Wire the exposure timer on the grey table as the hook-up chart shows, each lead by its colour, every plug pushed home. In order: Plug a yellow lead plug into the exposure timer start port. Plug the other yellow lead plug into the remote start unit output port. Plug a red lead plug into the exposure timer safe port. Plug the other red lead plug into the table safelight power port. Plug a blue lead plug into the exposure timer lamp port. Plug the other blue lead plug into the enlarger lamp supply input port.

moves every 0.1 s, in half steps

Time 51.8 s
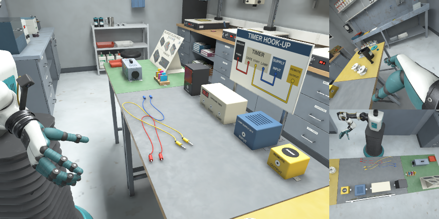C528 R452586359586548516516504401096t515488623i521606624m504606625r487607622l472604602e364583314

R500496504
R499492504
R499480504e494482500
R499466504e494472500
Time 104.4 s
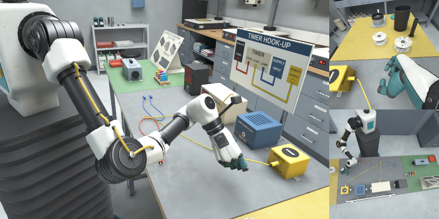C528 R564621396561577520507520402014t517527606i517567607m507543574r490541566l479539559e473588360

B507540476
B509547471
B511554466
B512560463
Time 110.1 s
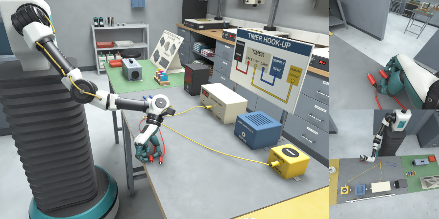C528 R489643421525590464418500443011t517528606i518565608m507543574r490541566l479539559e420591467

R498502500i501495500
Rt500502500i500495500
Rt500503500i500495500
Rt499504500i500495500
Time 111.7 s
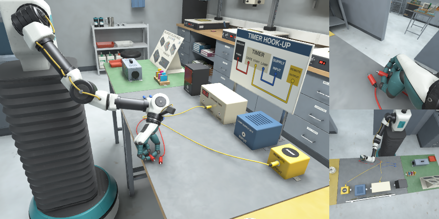C528 R489641421526590464419500441000t517535605i519557608m507544565r490541557l479540552e419592465

R505440503502474493500t502508496i502490493m500501497r500501498l500501498
R507436504504468491500t502507497i502491494l500501499
R507444502504470493500m500501499r499501499
R505458503503476495500i502490494r499501500
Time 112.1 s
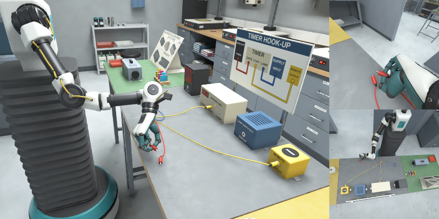C528 R491630422537589473433506426002t518535605i518557608m507545562r490542556l478542550e411594457

R503474503501486498500
R503486503
R500494502500498498500
hold
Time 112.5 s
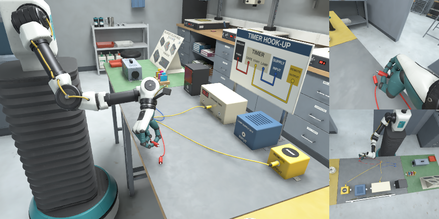C528 R492627422540588476437507422002t518534606i518557608m507545562r490543556l478542550e410593454

hold
B500500501
B502502509
B505504523
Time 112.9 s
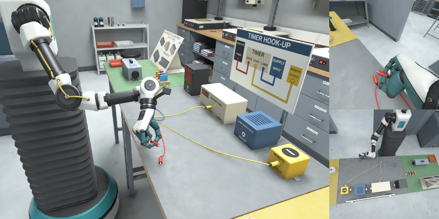C528 R493627423541588476438507422002t518534606i518557608m507545562r490543556l478542550e410594455

B509507540
B513510555
B515512565
B516513571
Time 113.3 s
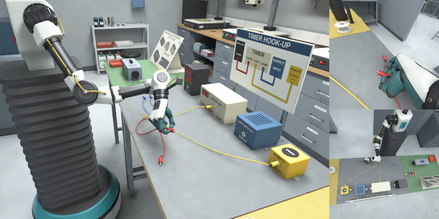C528 R510627450544588482450507413002t518534606i518557608m507545562r490543556l478542550e423594470

B515512570
B514512566
B512510557
B510508544
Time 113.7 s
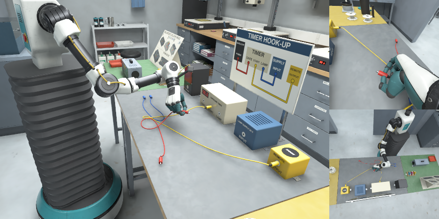C528 R526627489546588491467507406002t518534606i518557608m507545562r490543556l478542550e437594491

B506505527
hold
hold
hold
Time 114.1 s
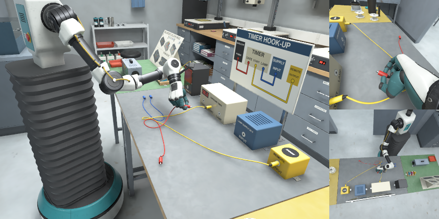C528 R528627499547588493472507404002t518534606i518557608m507545562r490543556l478542550e439593496

hold
hold
R495492520506492501500
R491490533512482500500
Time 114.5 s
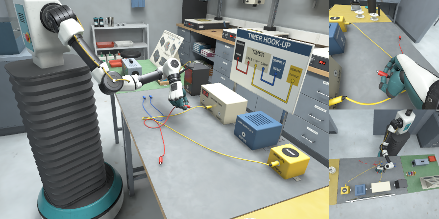C528 R528626499547588495473508404002t518534606i518557608m507545562r490543556l478542550e439594496

R491492547516474500500
R492498553520470501500
R497502560522468503500
R502506559522468503500
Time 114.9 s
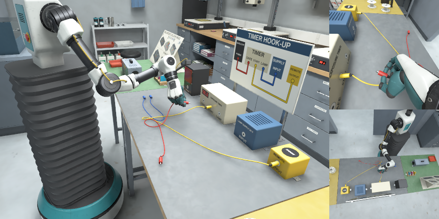C528 R527626510545588515492520402002t518534606i518557608m507545562r490543556l478542550e437595493

R510510560520468503500t502507497m500500501
R516514557520470505500t502508497i502489493
R525516554521470505500
R532518547521468507500t502510496i503488492
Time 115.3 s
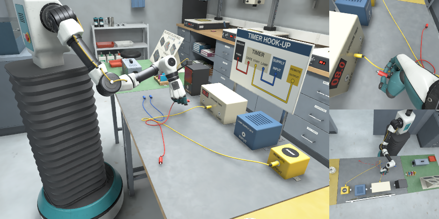C528 R530630522537586536511534407002t518534606i518557608m507545563r490543556l478542550e437594494

R537520538519470507500t502512494i503486491
R540520532517472507500t503514493i504484489
R533516521514478504500t503516492i504483488
R524508514510484503500t503518490i504481486
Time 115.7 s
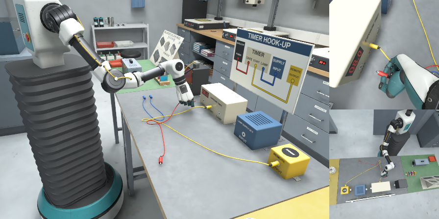C528 R537634529525582552526546415002t518534605i519557608m507545563r490543556l478542550e442591498

R511502506506492501500t503519489
Rt502519489i504481488
Rt502515493i503484491m500501499r500501499
Rt501511495i502488494l500501499
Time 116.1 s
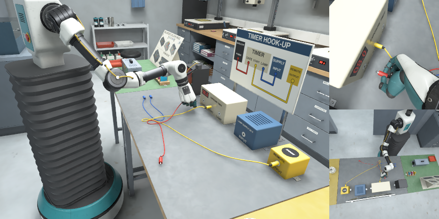C528 R539635530522581555529548417001t517535605i519557608m507545563r490543556l478542550e443591498

R498496500t501510496i502489494
R506496503l500500501
R517498507500498498500
R527498510
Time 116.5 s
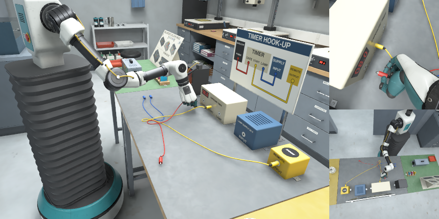C528 R541635531522581555530548417002t516534606i518557609m507546562r490544555l478542551e444590500

R533498513501496496500
R529498512501498496500
R519498509
R510496503500500498500
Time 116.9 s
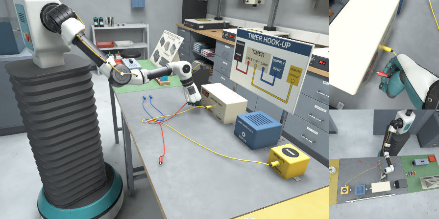C528 R547635533523580556532548418002t516534606i518557609m507546562r490544555l478542551e448588506

hold
R498496500
hold
hold
R502494500500506498500
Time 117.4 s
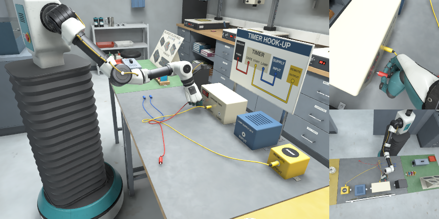C528 R547635533523580556532548418002t516534606i518557609m507546562r490544555l478542551e448587506

R506494503501510496500
R507494505
R509492507500504498500
R509492507t503512494i503487492m500499501
